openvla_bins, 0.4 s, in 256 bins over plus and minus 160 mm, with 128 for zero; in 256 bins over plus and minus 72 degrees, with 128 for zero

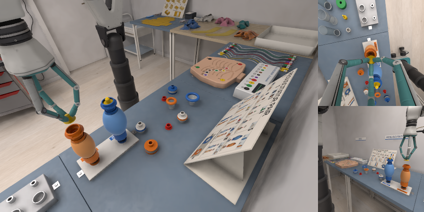R -258 26 419, 6 74 67, -9 -67 74, 10, tips 0 -11 199, 10 6 199, -9 6 199. Base. Camera 540, -6 -74 -67

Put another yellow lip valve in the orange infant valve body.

128 138 136 128 128 128 0 128 128 128 128 128 128 128 128 128 128 128 128
